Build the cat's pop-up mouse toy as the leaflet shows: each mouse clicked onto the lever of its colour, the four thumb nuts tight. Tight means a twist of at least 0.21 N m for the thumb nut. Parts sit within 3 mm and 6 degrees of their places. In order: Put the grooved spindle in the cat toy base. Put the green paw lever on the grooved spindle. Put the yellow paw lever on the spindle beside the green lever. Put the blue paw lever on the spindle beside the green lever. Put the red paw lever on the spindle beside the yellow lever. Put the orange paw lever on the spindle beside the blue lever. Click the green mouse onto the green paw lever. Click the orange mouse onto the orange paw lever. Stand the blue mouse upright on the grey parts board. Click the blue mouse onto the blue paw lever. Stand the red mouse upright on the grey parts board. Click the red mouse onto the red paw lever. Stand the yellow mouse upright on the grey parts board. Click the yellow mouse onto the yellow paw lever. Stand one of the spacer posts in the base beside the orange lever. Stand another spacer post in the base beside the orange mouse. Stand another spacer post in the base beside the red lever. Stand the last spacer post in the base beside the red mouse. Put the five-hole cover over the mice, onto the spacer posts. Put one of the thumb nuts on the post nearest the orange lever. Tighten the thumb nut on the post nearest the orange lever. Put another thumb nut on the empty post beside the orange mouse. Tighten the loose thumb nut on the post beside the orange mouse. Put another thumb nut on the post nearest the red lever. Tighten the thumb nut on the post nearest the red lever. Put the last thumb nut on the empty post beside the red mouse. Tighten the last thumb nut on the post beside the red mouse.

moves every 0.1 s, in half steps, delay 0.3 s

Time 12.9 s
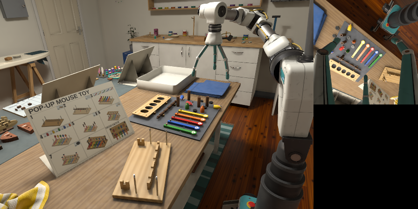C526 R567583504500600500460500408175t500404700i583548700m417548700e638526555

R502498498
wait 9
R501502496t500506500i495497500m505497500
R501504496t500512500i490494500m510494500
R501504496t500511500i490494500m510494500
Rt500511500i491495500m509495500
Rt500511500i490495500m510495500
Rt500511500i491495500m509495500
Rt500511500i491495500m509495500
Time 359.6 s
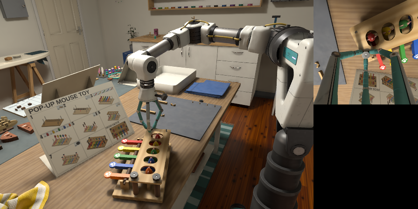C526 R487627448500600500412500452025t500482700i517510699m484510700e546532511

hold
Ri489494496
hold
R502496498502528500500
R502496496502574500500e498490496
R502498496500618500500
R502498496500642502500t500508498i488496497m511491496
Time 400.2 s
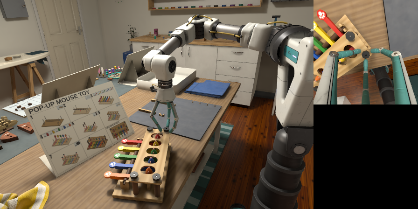C526 R505627445500600500594500534036t500476700i521513699m479512699e551527516

R502498496500344500500
R502498498500346500500e502502502
R502498498502344500500
R502498498502344500500
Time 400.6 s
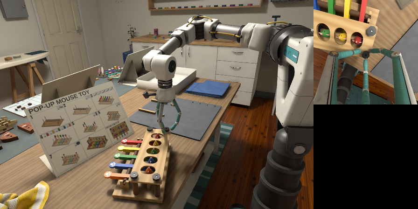C526 R505627445500600500533500594036t500476700i521513699m479512699e551528516

R502498498500344500500
R502498498500344500500
R502498498500344500500e502506502
R502498496500344500500
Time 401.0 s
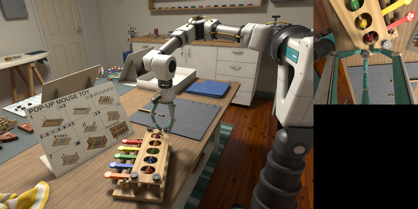C526 R505627445500600501448499585036t500476700i521513699m479512699e551528516

R500498496502344500500
R500500498502344500500e500504500
R500500498502370500500t500506500i496498500m504498500
R502500498500418500500
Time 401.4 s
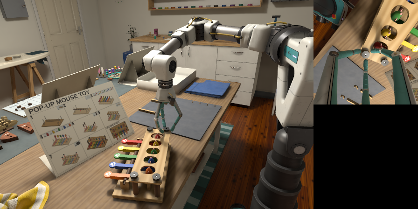C526 R506627445500600500401500513036t500476700i521513699m479512699e551530517

R502498498t500506500i496498500m504498500
Rt500501499i496497500m504498500
Rm504498500
Rt500504499i498499499m502499499
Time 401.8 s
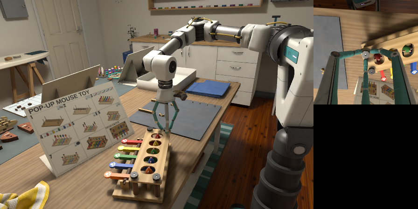C526 R505627445499600500419500442029t500480700i518511699m482510699e551530517

Rt500510498i492496497m507496497
Rt500515496i486492495m514492495
Rt500513496i486492495
Rt500511497i488493496m511494496
R500498496500508500500t500513496i485491494m513492495
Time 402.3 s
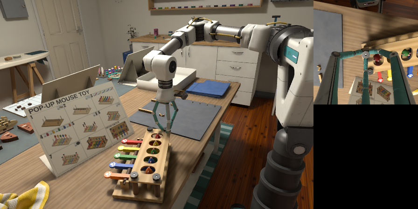C526 R506627445500600500422500438022t500483699i516509699m485509699e551530517

R502498496500550500500t500514495i483490493m515491494
R502498496500596500500
R502498496500632500500i484491494e498496496
R502498496500648500500m515492494
R502496494502654500500
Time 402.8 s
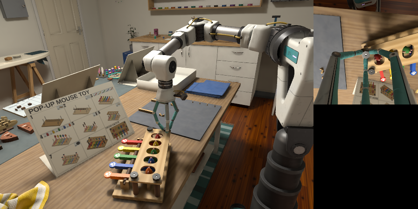C526 R506627445500600500414500450021t500483699i515509699m486508699e551530517

R502496496500656500500
R500498496500656500500e502496502
R500498496500658502500
R500498496502658502500
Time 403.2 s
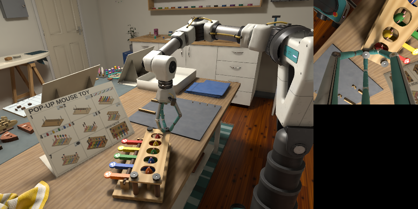C526 R506627445500600501404500529021t500484699i515510699m485508699e551530517

R500498496502656500500
R500498496500656500500i485489494m517491494e502498502
R500498496500656502500
R500496498500656502500
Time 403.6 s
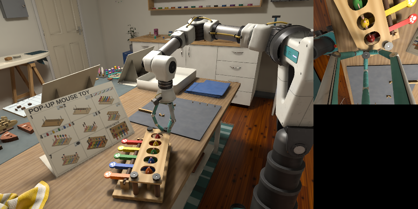C526 R506628445500600501463499593021t500484699i515510699m485509699e551529516

R500498498502656500500e502496502
R500498498500656500500
R500498498500656500500
R500498498500656500500t500512497i483490494m515490494e504494504
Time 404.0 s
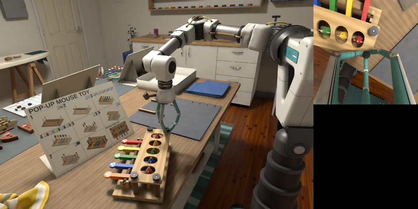C526 R506628445500600500549500587021t500484699i516509699m486509699e550528516

R500498498500656500500
R500498498502658500500
R500498498502658500500
R502498498502656500500e500492498
